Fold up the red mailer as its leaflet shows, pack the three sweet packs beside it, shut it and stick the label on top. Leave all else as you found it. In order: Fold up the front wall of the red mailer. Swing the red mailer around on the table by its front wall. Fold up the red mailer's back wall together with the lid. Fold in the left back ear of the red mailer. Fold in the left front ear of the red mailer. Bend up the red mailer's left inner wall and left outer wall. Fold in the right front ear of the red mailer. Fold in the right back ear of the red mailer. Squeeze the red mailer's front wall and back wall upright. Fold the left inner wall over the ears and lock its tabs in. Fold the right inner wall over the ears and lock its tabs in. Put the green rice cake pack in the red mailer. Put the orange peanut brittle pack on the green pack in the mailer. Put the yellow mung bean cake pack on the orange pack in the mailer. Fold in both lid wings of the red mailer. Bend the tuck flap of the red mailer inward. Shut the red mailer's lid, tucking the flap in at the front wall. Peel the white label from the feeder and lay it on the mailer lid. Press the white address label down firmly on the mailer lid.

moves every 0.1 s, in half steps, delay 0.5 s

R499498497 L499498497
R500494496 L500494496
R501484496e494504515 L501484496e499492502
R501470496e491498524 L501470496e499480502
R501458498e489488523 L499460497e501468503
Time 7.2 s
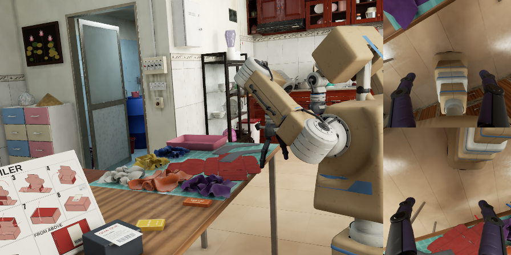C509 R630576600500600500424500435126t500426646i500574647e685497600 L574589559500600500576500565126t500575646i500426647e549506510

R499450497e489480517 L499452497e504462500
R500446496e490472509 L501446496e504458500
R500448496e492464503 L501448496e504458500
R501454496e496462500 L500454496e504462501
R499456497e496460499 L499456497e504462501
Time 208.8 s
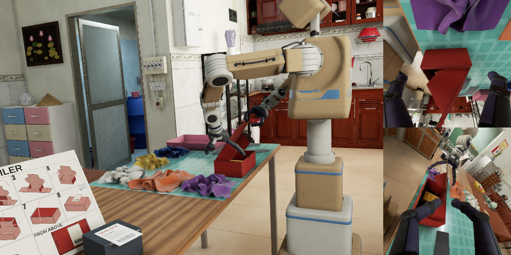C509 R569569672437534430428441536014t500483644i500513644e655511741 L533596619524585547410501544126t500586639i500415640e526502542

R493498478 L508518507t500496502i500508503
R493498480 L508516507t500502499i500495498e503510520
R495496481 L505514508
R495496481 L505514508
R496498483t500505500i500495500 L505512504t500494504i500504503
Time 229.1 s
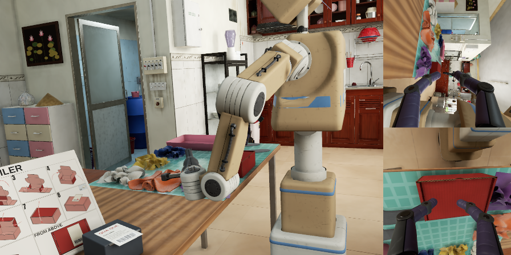C509 R557590649486599492452486414039t500472646i500527647e604492687 L494573500493507599492401507026t500522646i500479647e530518434

B504564502
B504558501
B504554501
B504548501
B503541501
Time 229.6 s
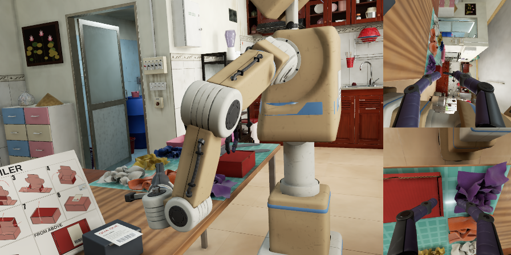C509 R536590612486599492452486413039t500472646i500527647e582492647 L474573463492507599492401507026t500522646i500479647e509517393

B502535501
B502527501
B501519500
B500511500
hold
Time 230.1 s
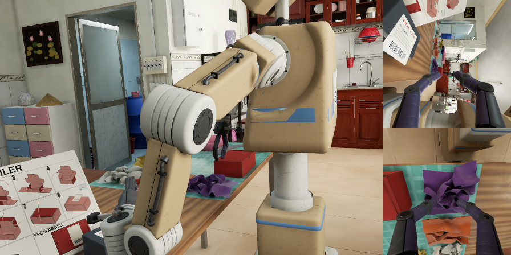C509 R522590588486599492452487413039t500472646i500527647e568492623 L461573438492507599492401507026t500522646i500479647e496517369

hold
hold
hold
hold
hold
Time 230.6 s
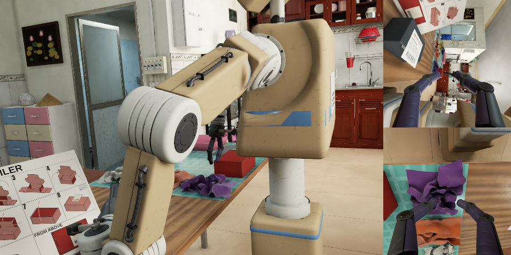C509 R518590580486599492453487413039t500472646i500527647e564492615 L457573430491507599492401507026t500522646i500479647e492517361

hold
L497528507500502500500
L492558516500504500500
L489572522500504500500e506594545
L491566518e519582540
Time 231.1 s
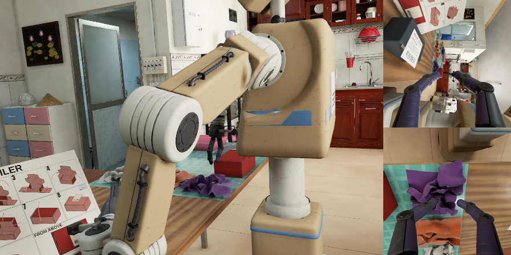C509 R518590580486599492453486413039t500472646i500527647e564492615 L457573430491507599492401507026t500522646i500479647e492518361

L496542509
L501514503
hold
hold
L502518507
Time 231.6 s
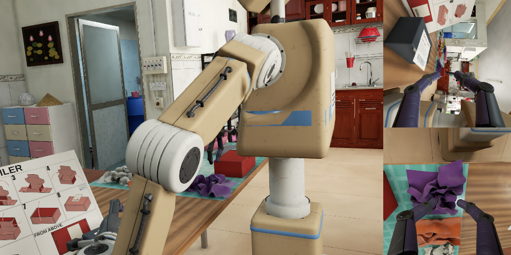C509 R518590580486599492453486413039t500472646i500527647e564492615 L455587434494507600492401507026t500522646i500479647e494535370

L503542514
L504554517
L504556519t500496500i500504500
L504548523t500497499i500506498
L502534529t500497500i500503500
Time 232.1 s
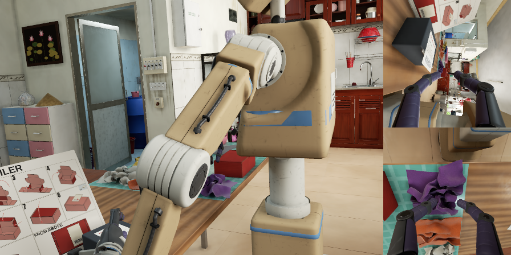C509 R518590580486599492453486413039t500472646i500527647e564492615 L455590435494507600492401507026t500522646i500479647e495539372

L500520532t500496499i500507498
L500508532t500499501i500500501
L498502532t500497499i500505498
L499500530t500501501i500497501
L502500518
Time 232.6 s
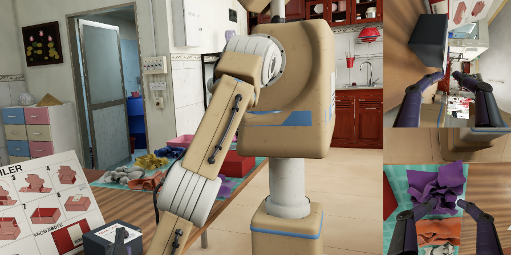C509 R518590580486599492453486413039t500472646i500527647e564492615 L455604440494507600492400506019t500519645i500483646e499553384

hold
hold
Lt500495500i500505500
Li500505500
Lt500494500i500505500
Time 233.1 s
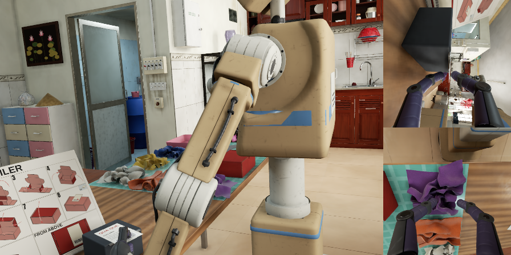C509 R518590580486599492453486413039t500472646i500527647e564492615 L455606448494507600492401507016t500517646i500484646e498554388

Lt500494500i500505500
L502496501t500500499i500505500
Lt500500499i500505500
Li500505500
Lt500497499i500502499
Lt500493497i500507496
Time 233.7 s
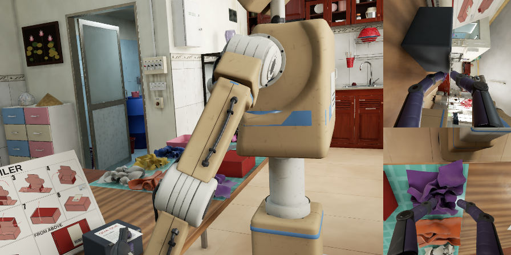C509 R518590580486599492453486413039t500472646i500527647e564492615 L455606448494507600492401507009t500513647i500488647e498554388

Lt500488496i500512493
Lt500486494i500515491
Li500513493
L503494499
L503488497
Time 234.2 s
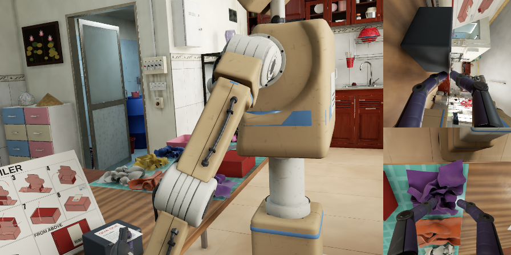C509 R518590580486599492453486413039t500472646i500527647e564492615 L455606448494507600492401507002t500513646i500494646e498554388

L507484494
L510482491i500513493
L515480489t500489495i500514493
L515476489
L518468488
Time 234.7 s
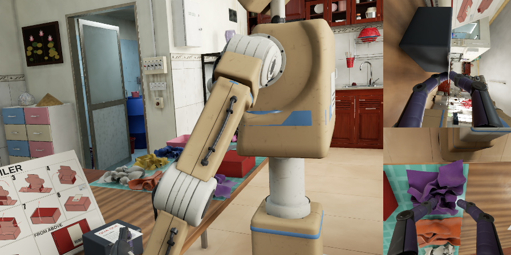C509 R518590580486599492453486413039t500472646i500527647e564492615 L455604448494507600492401507000t500510645i500497644e497553387

L520458486e479446455
L525446486e475428447
L531440491
L533444519500498500500
L534452556501494498500
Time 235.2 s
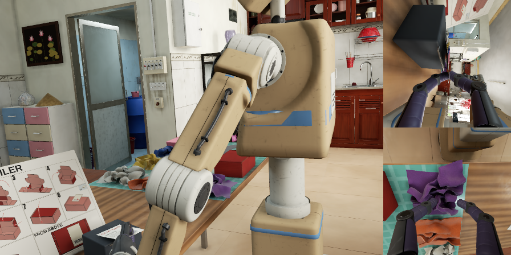C509 R518590580486599492453486413039t500472646i500527647e564492615 L457600446494508599492401507000t500509645i500497644e495549382

L534464588499492497500
L536472613499490497500e484490509
L534476621499490497500
L536476623499488497500
L536476623496488499500
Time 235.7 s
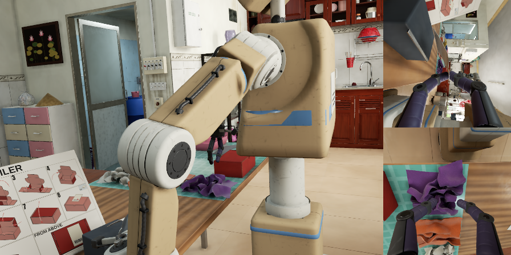C509 R518590580486599492453486413039t500472646i500527647e564492615 L465586448490507599491401507000t500509645i500497644e488527369

L536476623496488499500
L534476621499488497500e480552578
L535474625499486497500e484560595
L534476623499486497500e492560602
L534476616499488497500
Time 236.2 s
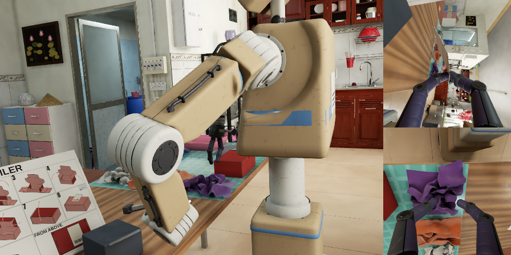C509 R518590580486599492453486413039t500472646i500527647e564492615 L473580480480509597488401507000t500509645i500497644e483531377

L528478599498490499500
L521484573498490499500
L513490539
L504494512
hold
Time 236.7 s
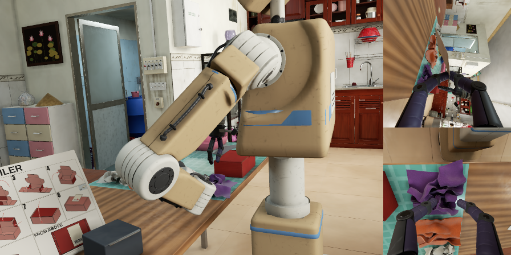C509 R518590580486599492453486413039t500472646i500527647e564492615 L482575511469511595485401507000t500509645i500497644e481546401

hold
hold
hold
hold
L501498496
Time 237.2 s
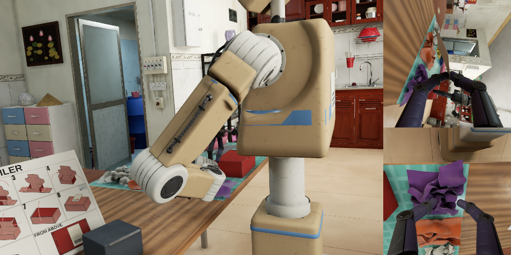C509 R519590580486599492453486413039t500472646i500527647e564492615 L484573522465512593484401507000t500509645i500497644e483551410

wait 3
B500499500
B499494500
B499487499
B498480499
B497473499
B497466499
B496460498
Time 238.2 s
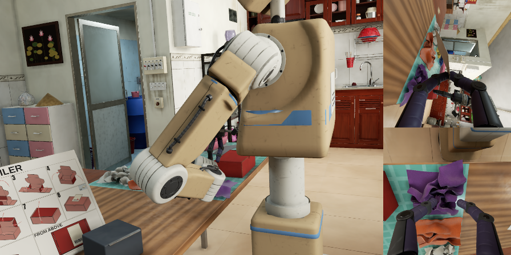C509 R519590581486599492453486413039t500472646i500527647e564492615 L484573521465512593484401507000t500509645i500497644e483551410

L502498501 B495454498
B495448498
B495444498
B494440497
B494436497
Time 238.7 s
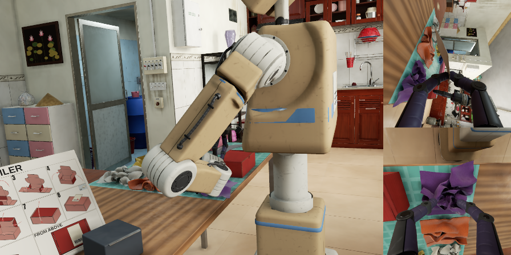C509 R526590593486599492452486413039t500472646i500527647e573492629 L491573534466512593484401507000t500509645i500497644e491551425

B494435497
B493433497
B493432497
B493433497
B493431497
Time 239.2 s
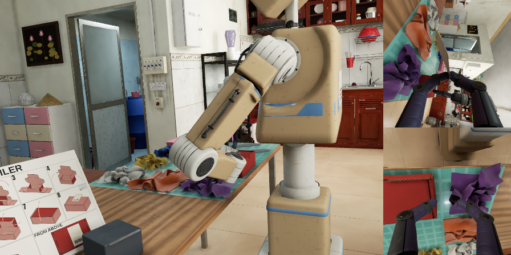C509 R542590619486599492452486414039t500472646i500527647e589492656 L506573560467512593484401507000t500509645i500497644e506551452

B494434497
B494435497
B494438498
B494442498
B494448498
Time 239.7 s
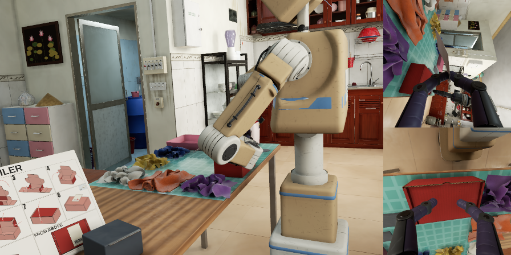C509 R561590650485599492451486414039t500472646i500527647e609492687 L525573592468512594485401508000t500509645i500497644e524551484

B495452498
B496457498
B497464498
B497469499
B497476499
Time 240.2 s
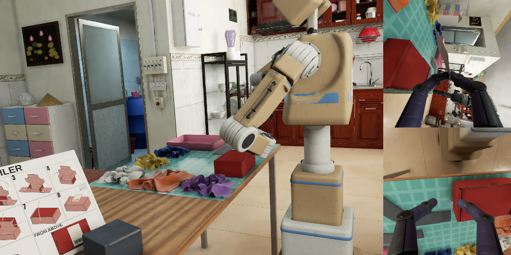C509 R578591677485599492450486415039t500472646i500527647e624492710 L542573619468512594485401508000t500509645i500497644e537551507

B498484499
B499491499
hold
hold
hold
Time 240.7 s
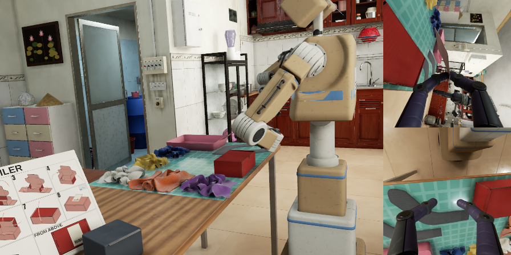C509 R590590697485599493449486415039t500472646i500527647e637492730 L554573639469512594485401508000t500509645i500497644e549551528

hold
R489496496502486505500 L508524507
R474492490504468512500 L511550515
R457490483506450517500 L512560520
R445488481507438522500 L511554517
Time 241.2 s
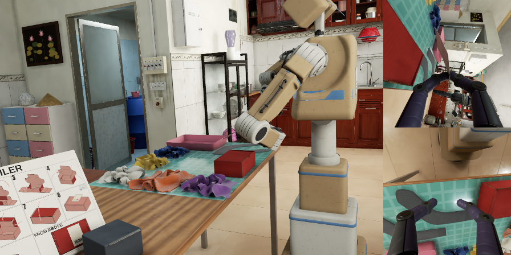C509 R592590699485599493449486415039t500472646i500527647e639492732 L555573641469512594485401508000t500509645i500497644e550551530

R438486478508430524500 L508534507
R434486476509426527500e481498493
R434486476508424529500e481498493
R435486479509426527500 L501498498
R435486479509426527500
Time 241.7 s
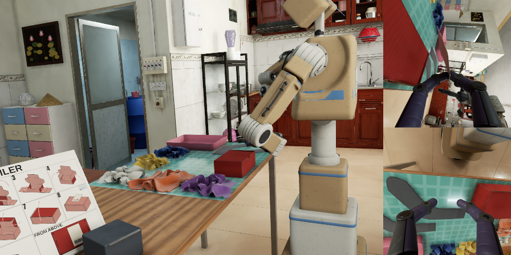C509 R587590698480598492470486406039t500472646i500527647e638492731 L557582645469512594485401508000t500509645i500497644e554554534

R433488478508424529500
R435486479509428527500
R439486480509430527500
R452488486507444522500
R466492489505460515500
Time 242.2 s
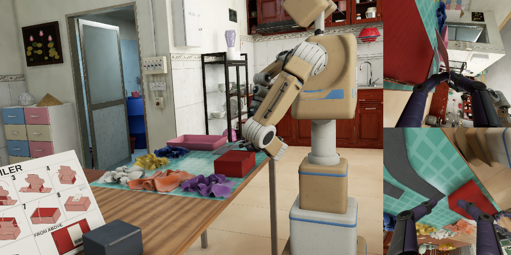C509 R567586691466592479544495411039t500472646i500527647e631493729 L558587646469512594485401508000t500509645i500497644e557556536

R481494493503480508500
R495496496500494504500
hold
hold
hold
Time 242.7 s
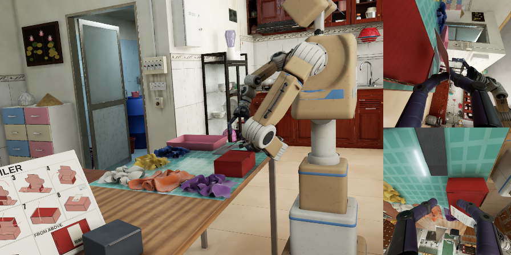C509 R552584687464586464585514448039t500472646i500527647e624493725 L558587646469512594485401508000t500509645i500497644e557556536

hold
R489502479e480500486 L501508496499498497500
R476508456 L501518496498498495500
R466512439 L501522496498498495500
R459514430 L501520498497500492500
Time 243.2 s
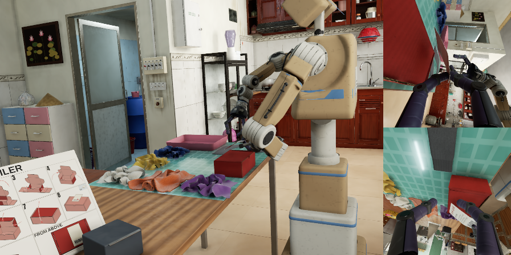C509 R550584686464585461588517457039t500472646i500527647e622494724 L558587646469512594485401508000t500509645i500497644e557556536

R460518431500498500500 L503518497492500482500
R462520432 L503516497487500473500
R471522443 L501512498485500468500e471476497
R477524455 L502508501483500466500e466470500
R485526468 L500504500485500468500
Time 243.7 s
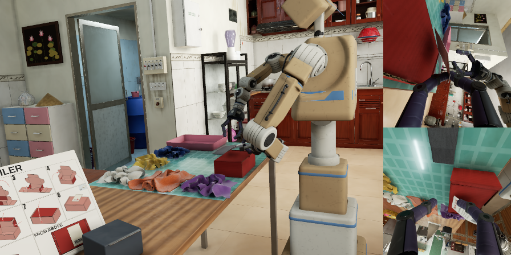C509 R542587676464585461588517457039t500472646i500527647e613496717 L558592646469516594480402510000t500509645i500497644e558558536

R492526477 L500500500487500473500
R496522488 L500498500491500484500
R500520496
R503516499
R504516500
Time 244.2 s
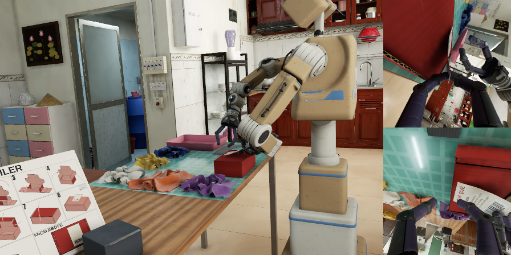C509 R534594662465585461589517457039t500472646i500527647e604503706 L558596646475535590454414521000t500509645i500497644e552553535

R503514499
R502514501 L503498499
hold
Ri500502502
Ri500503502
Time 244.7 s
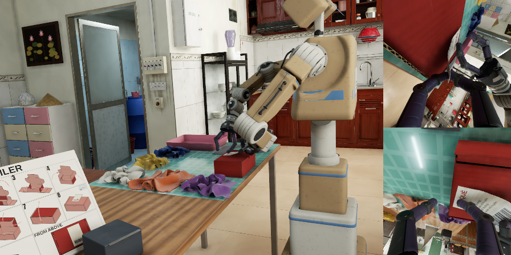C509 R533599660465585461589517457039t500472646i500527647e602507704 L558596646478541589448418525000t500509645i500497644e550551535

Ri500503503
hold
Ri500503503
Ri500504503 Lt500492496i500510495
Ri500504503 Lt500497499i500504499
